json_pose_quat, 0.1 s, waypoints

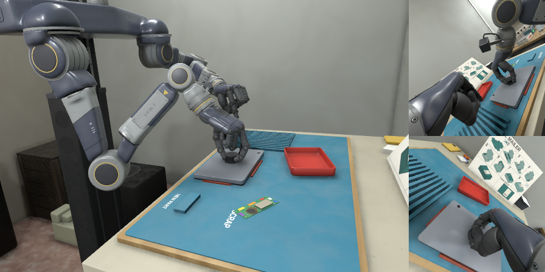R 453 -55 878, 3 1 -100, 100 0 3, 20, tips 15 30 123, 24 65 126, 6 64 124, -11 43 56, -22 42 51. L 417 106 950, 47 -40 -79, -60 51 -62, 0, tips 21 -44 80, 17 -48 124, 6 -44 75, -10 -40 66, -22 -39 60. Base. Camera 683 -716 1140, -40 87 -28, 91 40 -5
{"right": {"position": [0.453, -0.055, 0.878], "rotation": [0.009, 0.708, 0.706, 0.016], "gripper": 0.020, "thumb": [0.015, 0.030, 0.123], "index": [0.024, 0.065, 0.126], "middle": [0.006, 0.064, 0.124], "ring": [-0.011, 0.043, 0.056], "little": [-0.022, 0.042, 0.051]}, "left": {"position": [0.417, 0.106, 0.950], "rotation": [0.139, -0.398, 0.858, -0.295], "gripper": 0.000, "thumb": [0.021, -0.044, 0.080], "index": [0.017, -0.048, 0.124], "middle": [0.006, -0.044, 0.075], "ring": [-0.010, -0.040, 0.066], "little": [-0.022, -0.039, 0.060]}, "base": [0.000, 0.000, 0.000]}

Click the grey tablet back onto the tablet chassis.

{"right": {"position": [0.454, -0.055, 0.879], "rotation": [0.008, 0.708, 0.706, 0.009], "gripper": 0.024, "thumb": [0.015, 0.027, 0.124], "index": [0.024, 0.068, 0.126], "middle": [0.006, 0.066, 0.124], "little": [-0.021, 0.041, 0.052]}, "left": {"position": [0.419, 0.106, 0.950], "rotation": [0.139, -0.398, 0.858, -0.294], "thumb": [0.021, -0.045, 0.080], "index": [0.017, -0.047, 0.125], "middle": [0.006, -0.043, 0.075], "ring": [-0.010, -0.041, 0.067]}}
